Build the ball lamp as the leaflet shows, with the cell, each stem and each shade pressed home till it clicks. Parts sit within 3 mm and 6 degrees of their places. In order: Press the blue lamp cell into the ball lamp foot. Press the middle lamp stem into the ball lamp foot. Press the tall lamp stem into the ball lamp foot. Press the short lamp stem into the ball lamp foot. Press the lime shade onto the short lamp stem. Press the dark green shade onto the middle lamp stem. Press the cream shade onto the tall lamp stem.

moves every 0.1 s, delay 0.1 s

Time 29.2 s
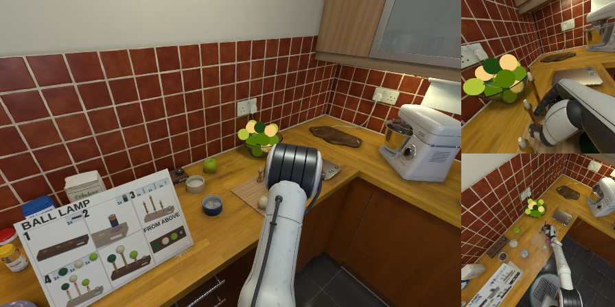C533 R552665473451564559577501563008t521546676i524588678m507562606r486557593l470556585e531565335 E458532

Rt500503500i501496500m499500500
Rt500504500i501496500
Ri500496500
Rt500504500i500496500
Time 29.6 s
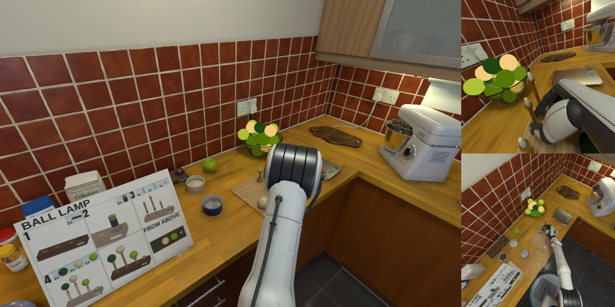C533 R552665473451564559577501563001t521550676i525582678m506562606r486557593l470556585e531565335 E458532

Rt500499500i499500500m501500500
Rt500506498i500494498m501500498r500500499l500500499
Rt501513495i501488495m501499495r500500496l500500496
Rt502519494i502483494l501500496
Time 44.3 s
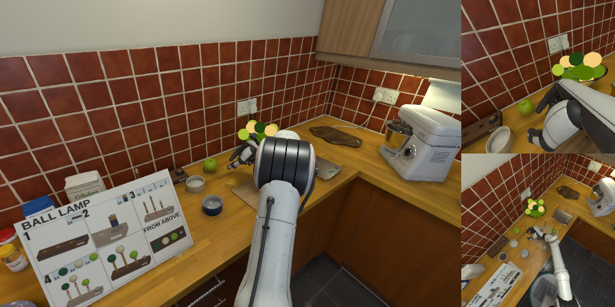C533 R507644458426566510514501599024t521535676i522598678m509561605r486557594l470555585e525559330 E458532

R550500499499506500500
R551502500500507499500
R550504501500507499500
R549506503500506499500
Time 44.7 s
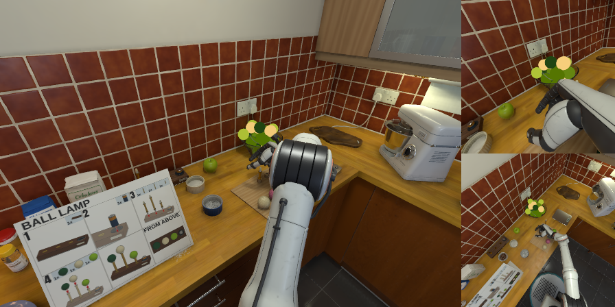C533 R530645458427566517524501597024t521535676i522598678m509561605r486557594l470555585e533560329 E458532

R550508505500506499500
R548510508500507499500
R547511510500507499500
R545514512500507499500
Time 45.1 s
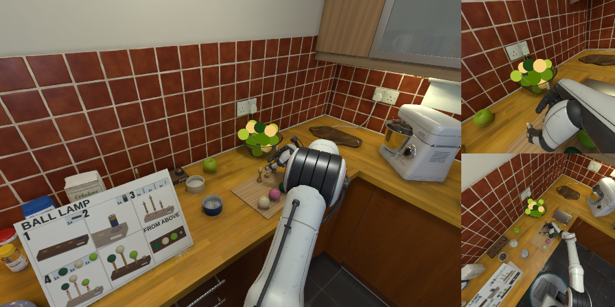C533 R552649462430567523533502594024t521535676i522598678m509561605r486557594l470555585e541566332 E458532

R543516515501507499500
R540519519501507499500
R535522522501507499500
R519523526501506499500
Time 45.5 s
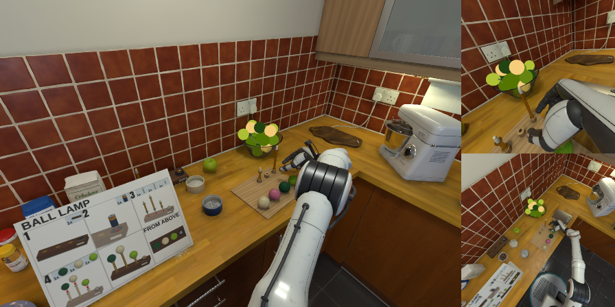C533 R571657469432568530541502591024t521535676i522598678m509561605r486557594l470555585e550578337 E458532

R502521526501505499500
R495512516
R497503505
R499498500
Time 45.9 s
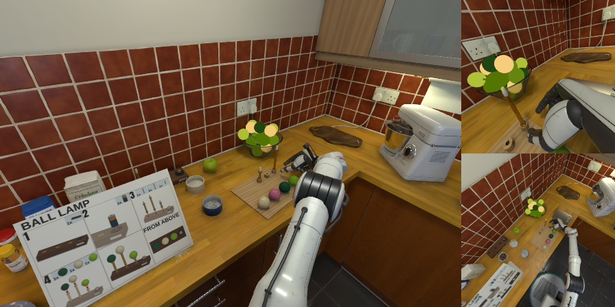C533 R574664478434568533545501589024t521535676i522598678m509561605r486557594l470555585e552590343 E458532

hold
hold
hold
R498499499
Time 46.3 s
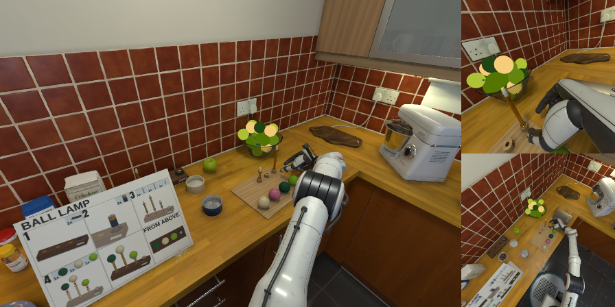C533 R574664478435568534546501589024t521535676i522598678m509561605r486557594l470555585e552589343 E458532

R498499500
hold
hold
hold
R490502503
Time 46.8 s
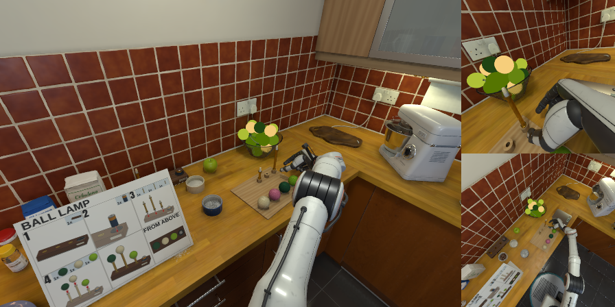C533 R574664478435568534546501589024t521535676i522598678m509561605r486557594l470555585e552589343 E458532

R480505508
R478505509
R483504507500500499500
R487503505
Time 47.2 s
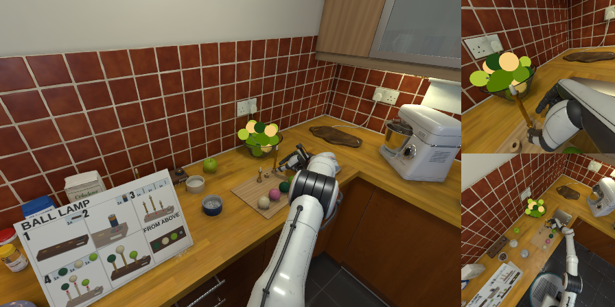C533 R567666481434568533546501589024t521535676i522598678m509561605r486557594l470555585e549589345 E458532

R489502504
R494500502
R498499500500501500500
hold
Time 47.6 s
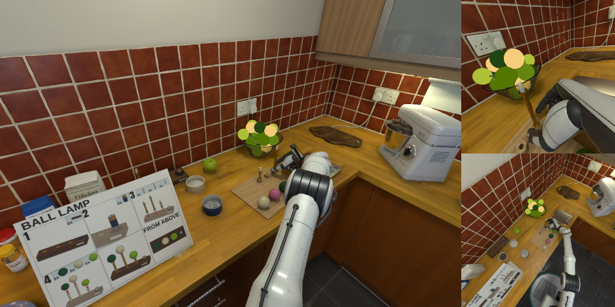C533 R563668484435568533546501589024t521535676i522598678m509561605r486557594l470555585e547590346 E458532

hold
Rt500502500i500498500
Rt500505500i500496500
Ri500496500
Rt500504500i500495500
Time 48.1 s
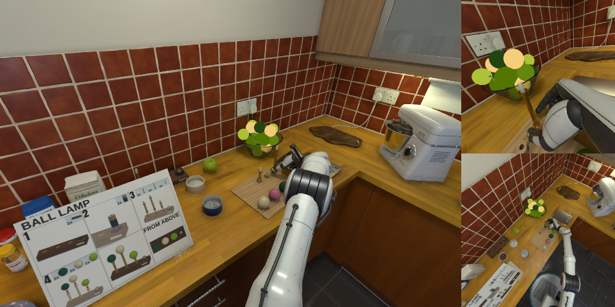C533 R563668484435568534547501588021t521537676i522597678m509561605r486557594l470555585e547589346 E458532

Rt500504500i500495500
Ri500495500
Rt500504500i500495500
Rt500503500i500495500
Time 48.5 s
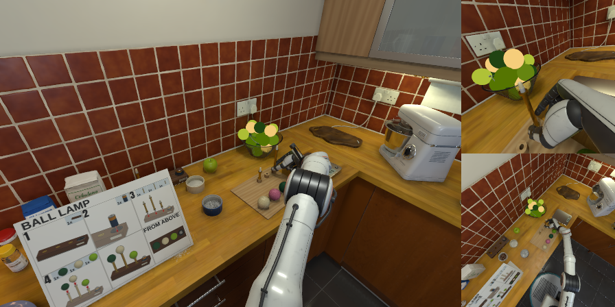C533 R563668484435568534547501588013t522542676i522591678m509562605r486557594l470555585e547589346 E458532

Rt500504500i500495500
Rt499504500i500495500
Rt500504500i501495500
Rt500504500i501494500
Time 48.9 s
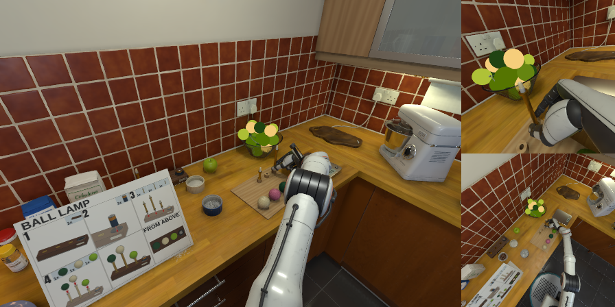C533 R563668484435568534547501588005t521547676i522585678m509562605r486557594l470555585e547589346 E458532

Rt500504500i501494500
Rt500499500i500494500
Rt500503499i500496499
Rt501511497i502490496m500500497r500500497l501501497
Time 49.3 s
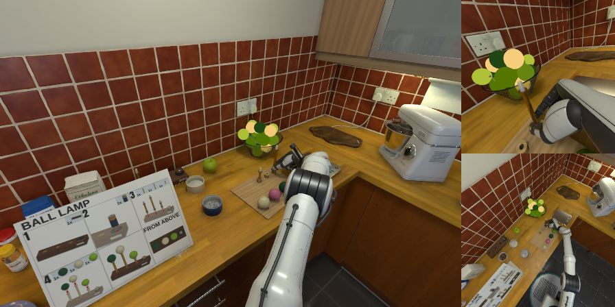C533 R563668484435568534547501588001t521549677i523579679m509562605r486557594l470555585e547589346 E458532

Rt502519494i503485493m500499495r500500496l501501496
Rt502520493i503484493r500500496
R500497499t502519494i503483494m500500495r500500496l501501496
R500491499m500500495r500500496
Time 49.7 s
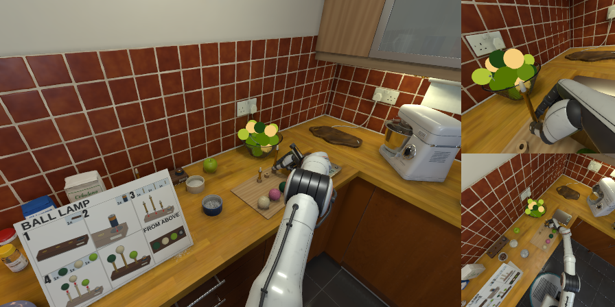C533 R563668484435568534547501588000t522551676i523578678m509561601r486557590l470556581e547589346 E458532

R499483499i503482493r499500496l500501497
R493477498500499500500m500500496r499501496l500500497
R484476498500498500500m500500496r500501496l500501497
R470478497500496499500
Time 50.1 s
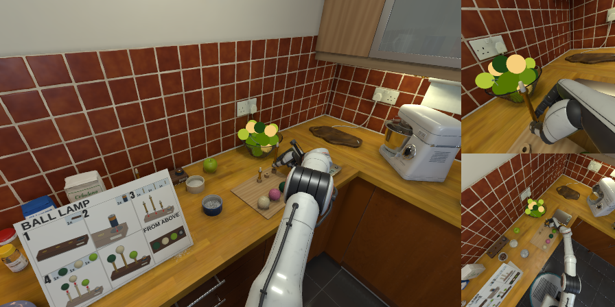C533 R562662483435568533546501589000t521551676i524578678m509561596r486557585l470558577e546586345 E458532

R458482496500495499500m500501496r500501497l500501497
R451485496500495499500
R448487495500494500500m500501497r499502498l500501498
R448489494500494500500t503518494m500502498
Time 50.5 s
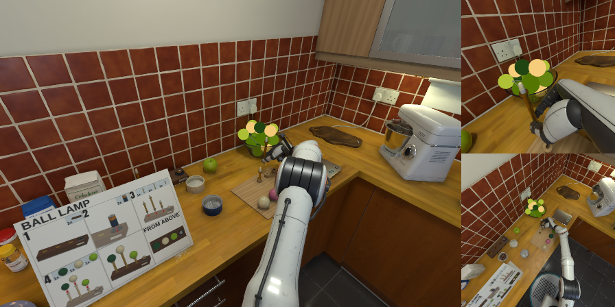C533 R545654482434569530541500591000t521551676i525578678m509562591r486558581l469559573e539577342 E458532

R450490494500494500500
R450490494500494500500r500502499
R449491494499494500500
R450491493499494500500
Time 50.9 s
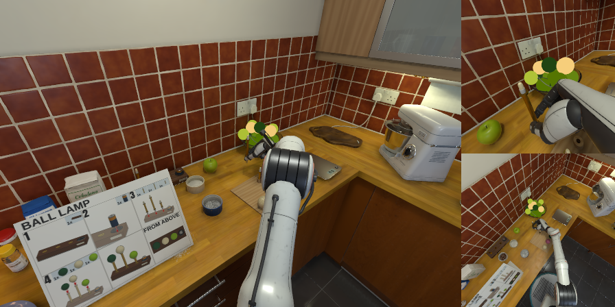C533 R522650480432569524533500594000t521551676i525578678m509564589r486560580l469559573e530571340 E458532

R449491493500494501500
R448492493500494501500t504518494
R449493493500494500500
R449494492500494500500
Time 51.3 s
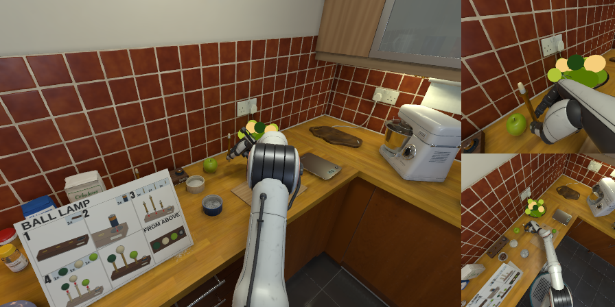C533 R500647478430569518525500597000t521551676i525578678m509564589r486561580l469559572e522567339 E458532

R449494492501494501500
R449496493500494501500
R449497493500495501500
R450498493500495500500
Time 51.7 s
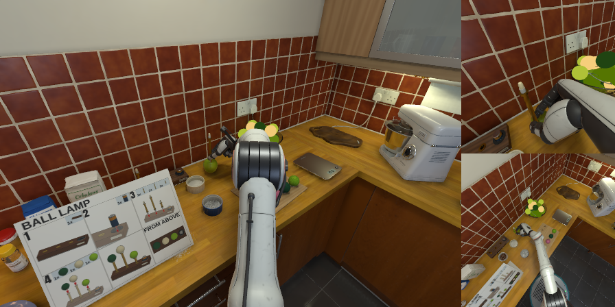C533 R477645475428569512516500599000t521551676i525578678m509564589r486561580l469559572e514565339 E458532

R450500494500495500500
R449501495501494501500
R448503494501494501500
R449505495500495501500t505518494
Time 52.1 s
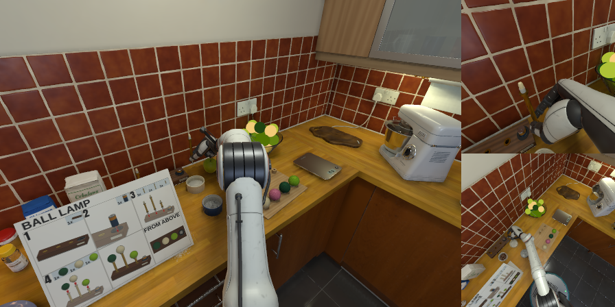C533 R454646473428569506508500600000t521551676i525578678m509564589r486561580l469559572e506566340 E458532

R450507495500495501500
R449509493500495500500
R452510491501496500500
R458512486501497501500
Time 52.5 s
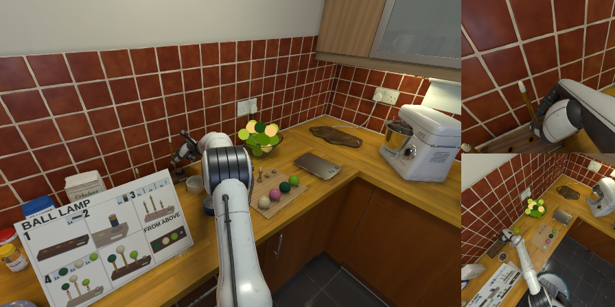C533 R431649470427569499500501600000t522551676i525578678m509564589r486561580l469559572e498571343 E458532

R468513484500498501500
R483507488
hold
R501498499
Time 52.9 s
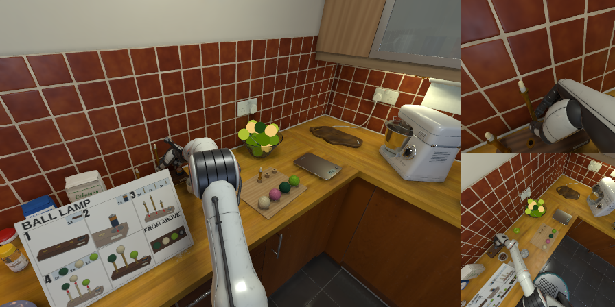C533 R417655465427568497496501600000t522551676i525578678m509564589r486561580l469559572e492572343 E458532

hold
hold
hold
R501498499
R502498498
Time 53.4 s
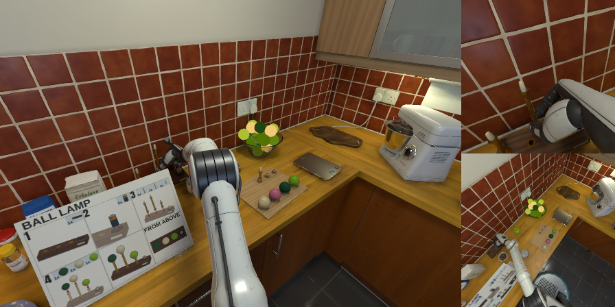C533 R417654465427568497496501600000t522551676i525578678m509564589r486561580l469559572e492572343 E458532

hold
hold
R500499499
hold
R497499495
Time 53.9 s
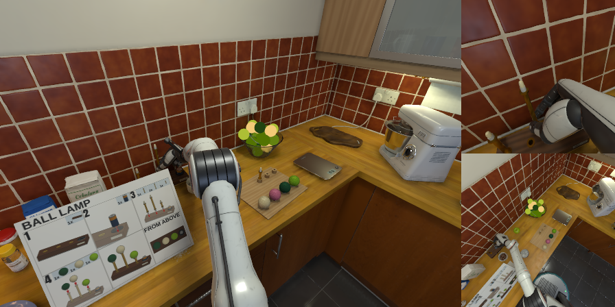C533 R417654465427568497496501600000t522551676i525578678m509564589r486561580l469559572e492572342 E458532

R493499488501500499500
R490501484
R491503485501500499500
R494506488
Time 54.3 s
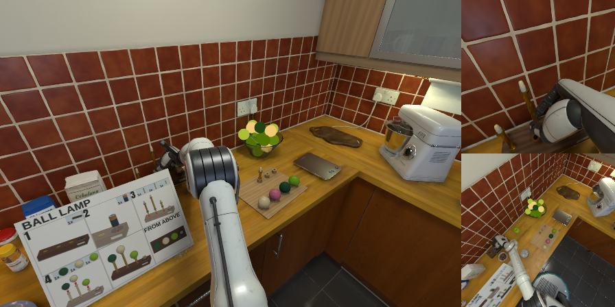C533 R414655461427569498496500600000t522551676i525578678m509564589r486561580l469559572e491570340 E458532

R496508492
R498508496
R499508497
R500507498
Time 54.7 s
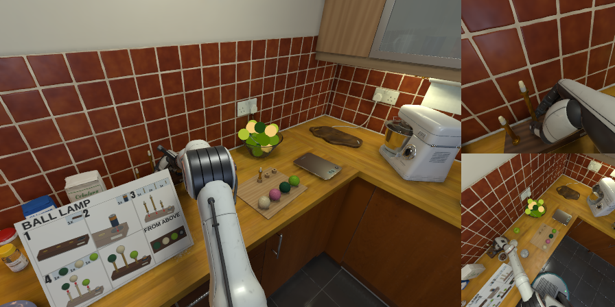C533 R412659458428569498496499600000t522551676i525578678m509564589r486561580l469559572e490569339 E458532

R501506499
R501505499501500500500
R500504499
R500502499
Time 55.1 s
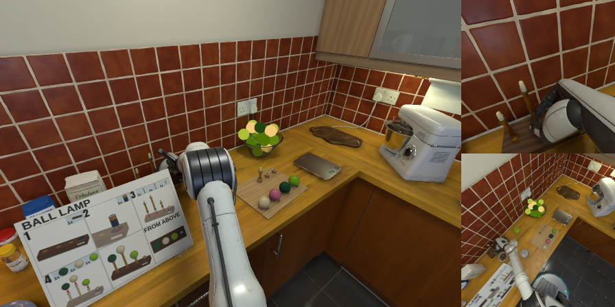C533 R412662458428569498496499600000t522551676i525578678m509564589r486561580l469559572e490570340 E458532

hold
hold
hold
R500503499t505526490i503475489m500500501
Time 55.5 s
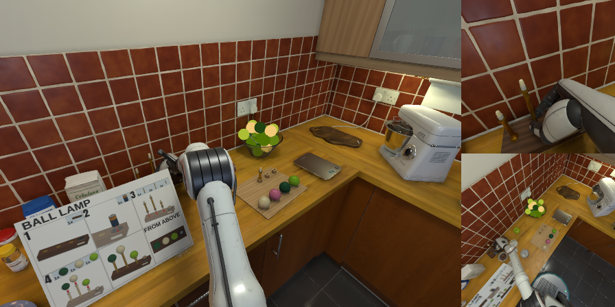C533 R412663458428569498496499600000t523551676i525578678m509564589r486561580l469559572e489571340 E458532

R500508499t505528489i503473488
R500510499t505529489
R501509499i503472487
R500510500i497470486m500500499
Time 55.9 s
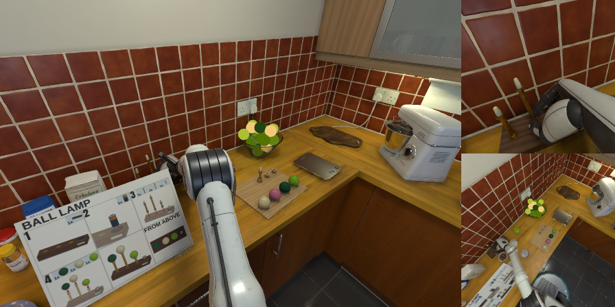C533 R412666458428569498496499600000t526552676i533577678m509564590r486561580l469559572e489572341 E458532

R500511500i499471487
R501513499t505528489i504473488
hold
Rt501529489i505476489
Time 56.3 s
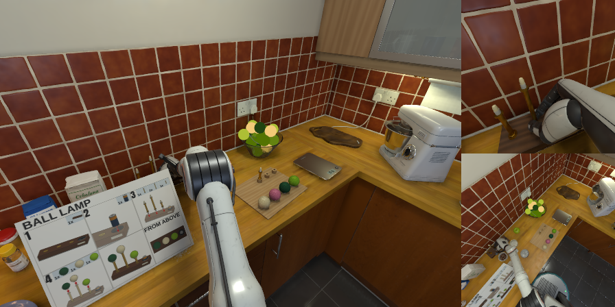C532 R412667458427569498496498600000t527551676i525575677m509564589r486561580l469559572e489573343 E458532

hold
hold
R502505498
R502501498t499529489
R502498499
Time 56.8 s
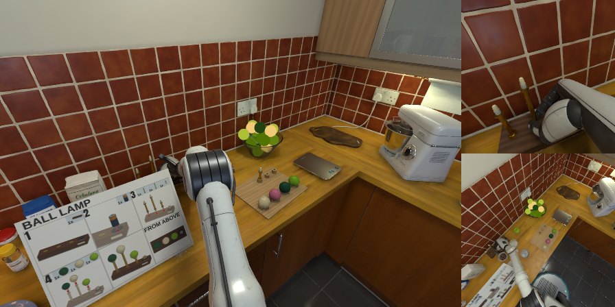C533 R412667458427569498496498600000t527551676i523576677m509564589r486561580l469559572e489573342 E458532

R502496499
R502495499
hold
R503496499
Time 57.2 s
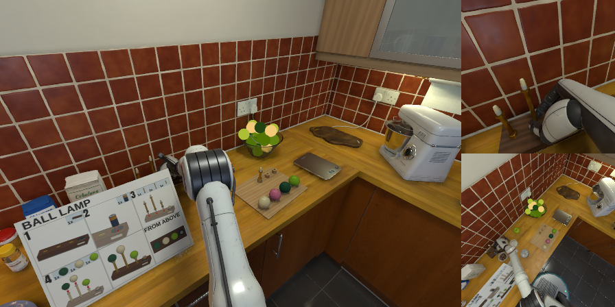C533 R412667458428569498496499600000t525551676i523576677m509564589r486561580l469559572e489572341 E458532

hold
Rt499522492i503480492
Rt500507498i501493498
R503497500t500499500i500501500
Rt500499500
Rt500499499i500501499
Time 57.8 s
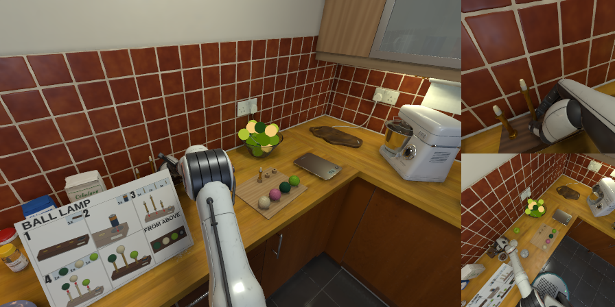C533 R412666458428569498496499600000t525550677i523577678m509564589r486561580l469559572e489572341 E458532

Rt500499499i500502499
Rt499496500i499508500m500499502r500499502l500499502
R500499499t497489500i498516500m500500503r500500505l500500504
Rt497485500i499517501m500498510r500499506l501497507
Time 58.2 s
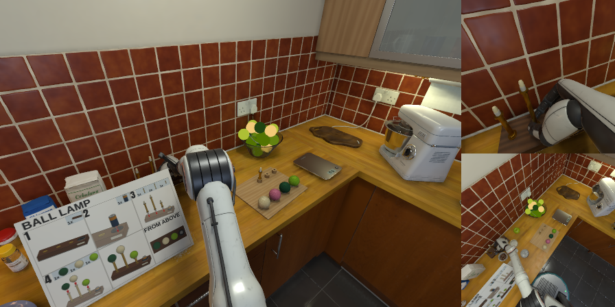C533 R412666458428569498496499600004t525547676i523581677m509564589r486561580l469559573e489572342 E458532

Rt497491500m500499506r500495506l501499504
Ri500505500m500499509r500496506l501498506
Ri499501500m500500508r500499506l501498505
Rt500501500r500501505
